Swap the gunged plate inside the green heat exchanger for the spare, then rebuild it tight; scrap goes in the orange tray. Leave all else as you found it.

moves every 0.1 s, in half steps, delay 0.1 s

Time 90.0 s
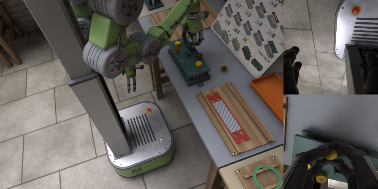C552 R535680458500600500567500425000t520502640i518508647m482500644r482492647e482629403 L439770489473596505527512405126t518574647i518426647m482426647r482574647e407650486

R498498499499428502500t499514491i500462472m500468476r500539471
Rt499498501i500485490m500492494r500515490
R498500499502496501500t499485506i500504499m500512502r500494499
Rt499484506i500506499m500515503r500493500
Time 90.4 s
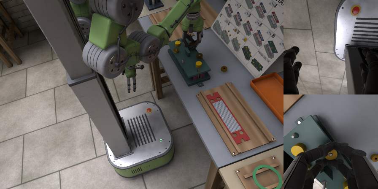C552 R535680458500600499595500470000t520502641i518509647m482500644r482493647e482629403 L439770489473596505527512405126t518574647i518426647m482426647r482574647e407650486

R500498500500500500500t499486505r500492501
Rt499492502i500506501m500512503r500494501
Rt499498500i500502500m500506501
Rm500501500r500499500
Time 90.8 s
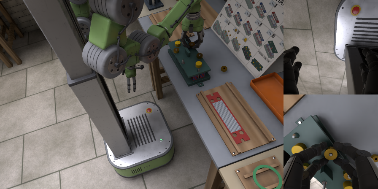C552 R535680458500600500596500470013t519485647i518514646m482514647r482486646e482629403 L439770489473596505527512405126t518574647i518426647m482426647r482574647e407650486

Rt500501500
hold
hold
R498494499500548500500m500499500
R498488499501596498500
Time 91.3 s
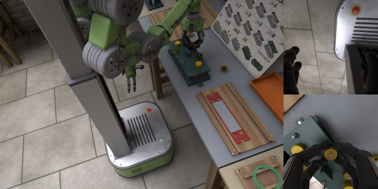C552 R535680458500600500595500468013t518485647i518515646m482515647r482485647e482629403 L439770489473596505527512405126t518574647i518426647m482426647r482574647e407650486

R498490499501618498500
R498496499500620500500
R500500500500622500500
R500500500500620500500
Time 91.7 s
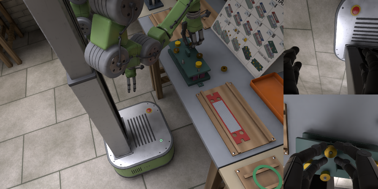C552 R534678458500600500539500408013t518485647i518515646m482515647r482485647e483632403 L439770489473596505527512405126t518574647i518426647m482426647r482574647e407650486

R500500500500620500500
R501498498500620500500
R500500497500620500500
R498500499500620500500e502510501
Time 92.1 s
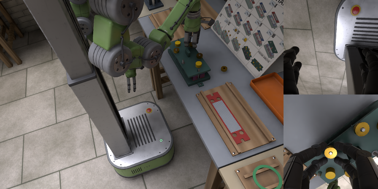C552 R535678458500600500454500411013t518485647i518515646m482514647r482485647e484637404 L439770490473596505527512405126t518574647i518426647m482426647r482574647e407650486

R498500499500620500500e502500501
R498500499500620500500e500498500
R500500500500620500500
R500500500500620500500i500501501e503502502
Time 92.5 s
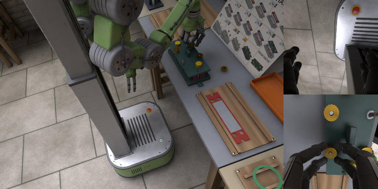C552 R534678458500600500403500477013t518485647i518514646m482514647r482485647e484638404 L439770490473596505527512405126t518574647i518426647m482426647r482574647e407650486

R500498500500620500500e502496501
R498500499500620500500e500498500
R498500499500620500500e502502501
R498498499500620500500e500498500
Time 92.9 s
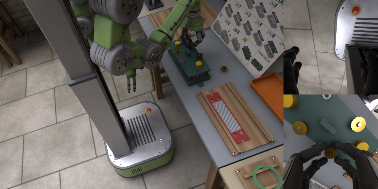C552 R534679458500600500427500568014t518485647i518515647m482514647r482485647e484638405 L439770490473596505527512405126t518574647i518426647m482426647r482574647e408650486

R500498500500620500500e502498501
R500500500500620500500e502500501
R501500498500622500500e500502500
R500500497501620498500e500500500
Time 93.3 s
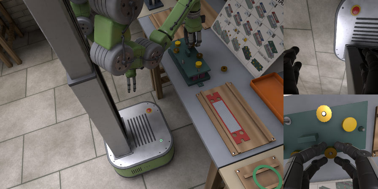C552 R534678458499600500505500600014t518485647i518515647m482514647r482485647e484638405 L439770490473596505527512405126t518574647i518426647m482426647r482574647e408650486

R498502499501620498500e498502499
R498506499500620500500t500503500i500496500m500497500r500503500
R498508499500620500500t500506500i500494500m500495500r500505500e502510501
R501508498500612500500m500495500e500508500
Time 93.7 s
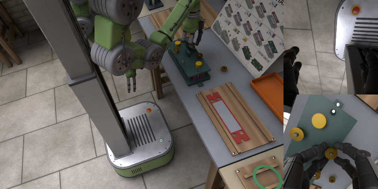C552 R534679458500600500573500569010t518487647i518513647m482513647r482486647e484639405 L439770489473596505527512405126t518574647i518426647m482426647r482574647e408650486

R498506499500572500500t500506500i500494500m500495500r500505500
R498502499500520500500t500506500i500494500m500500499r500505500
R498498499500456500500m500501500r500504501
R500498497500408500500t500507497i500489495m500489496r500509496
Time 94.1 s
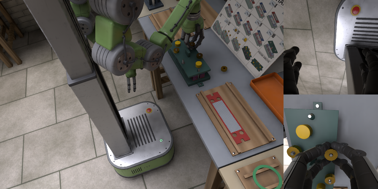C552 R534680458499600500590501544000t518494647i518508648m482510646r482492647e484640405 L439770490473596505527512405126t518574647i518426647m482426647r482574647e407650486

R501500498500384500500t500521487i500469480m500469483r500529482
R500500500500380500500t500532477i500455463m500455466r500542465
R498498499500380500500t500534474i500452457m500455461r500545460
R498496499502380501500t499531476e495474494 Le500502500
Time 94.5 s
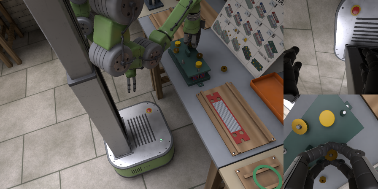C552 R535680458500600499536501593000t519499645i518505646m482502644r482496645e483637404 L439770490473596505527512405126t518574647i518426647m482426647r482574647e407650486

R498496499502380501500m500459464
R498496499500380500500
R498496499500378500500
R498498499500380500500
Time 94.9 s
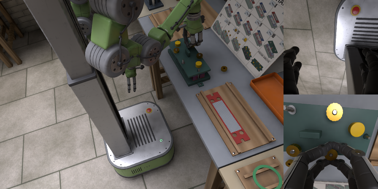C552 R535680458500600500452500588000t520499644i518506647m482502644r482496645e483633403 L439770490473596505527512405126t518574647i518426647m482426647r482574647e407650486

R498498499500380500500
R498496499500380500500t498527479e497492498
R498498499500380500500e498500499
R497498498500380500500e498502499
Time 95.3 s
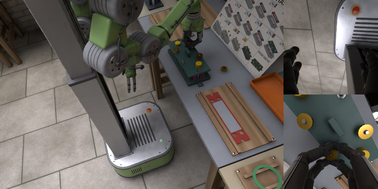C552 R535680458500600500402500520000t520502642i518507647m482501644r482495646e482629403 L439770490473596505527512405126t518574647i518426647m482426647r482574647e407650486

R497498498500380500500i500452456e498500499
R498498499502380501500e498500499
R500498497502378501500e500502500
R498498496500380500500r500545459 Le506498499
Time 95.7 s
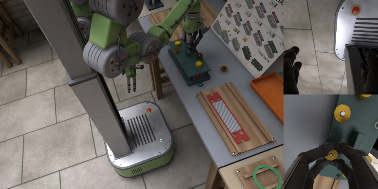C552 R535680458500600500422500438000t520503642i518508648m482501643r482494646e482630403 L439770490473596505527512405126t518574647i518426647m482426647r482574647e407650486

R500498497500380500500e498498499
R500498497500380500500i500450455e500508500 Le503498500
R500498497500380500500
R500498497500380500500e500498500
